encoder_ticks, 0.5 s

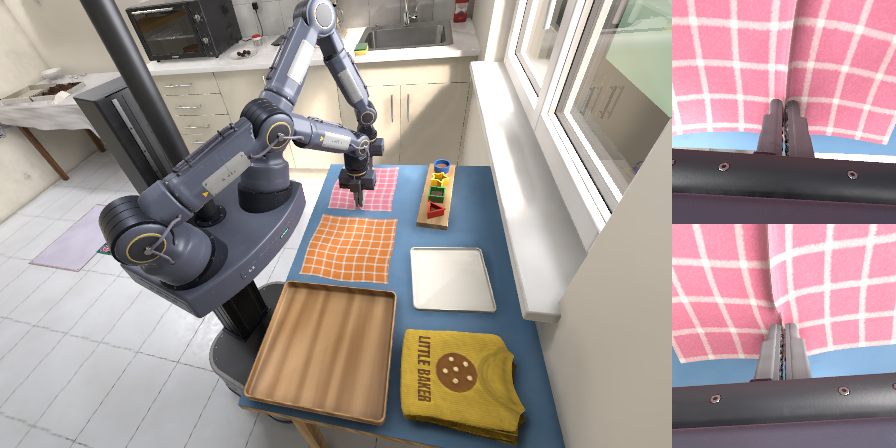R joints -67 92 2 51 -12 56 -30, 256 349 14, -1 0 -100, 96 27 0, 2. L joints 76 32 11 111 -36 23 -110, 204 535 13, 0 0 -100, -96 -26 0, 2. Torso joints 523. Base. Camera 679 -377 716, -43 59 -68, 86 49 -12
1286,3094,2076,2626,1914,2690,1704,2,2908,2408,2170,3311,1637,2306,793,2,523,0,0,2048

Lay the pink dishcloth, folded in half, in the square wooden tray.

1275,3008,2077,2646,1926,2759,1702,0,2959,2280,2250,3333,1724,2413,721,5,523,0,0,2048
